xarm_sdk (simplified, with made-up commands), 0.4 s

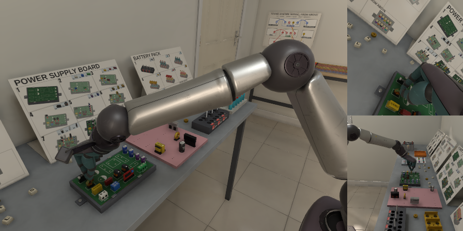R 640 331 840, 6 2 -100, 100 6 6, 0, tips 15 44 124, 16 53 125, 6 45 63, -10 43 56, -22 42 51. Base. Camera 182 514 1251, 58 -68 -45, -76 -65 2
arm.set_servo_cartesian([639.7, 330.6, 840.3, 176.8, -0.8, 93.7])
arm.set_gripper_position(0)
arm.move_thumb(14.5, 44.1, 123.7)
arm.move_index(16.3, 53.5, 125.5)
arm.move_middle(6.3, 45.2, 62.7)
arm.move_ring(-10.0, 42.7, 55.7)
arm.move_little(-22.0, 42.1, 50.8)
base.move(0.0, 0.0, 0.0)

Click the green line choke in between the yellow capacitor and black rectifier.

arm.set_servo_cartesian([640.6, 325.9, 845.0, 177.2, -0.5, 93.5])
arm.set_gripper_position(3)
arm.move_thumb(15.8, 51.5, 120.9)
arm.move_index(18.3, 44.0, 122.0)
arm.move_middle(6.3, 45.2, 63.6)
arm.move_ring(-10.0, 42.8, 56.8)
arm.move_little(-21.6, 42.0, 51.1)
base.move(0.1, 0.1, 0.0)
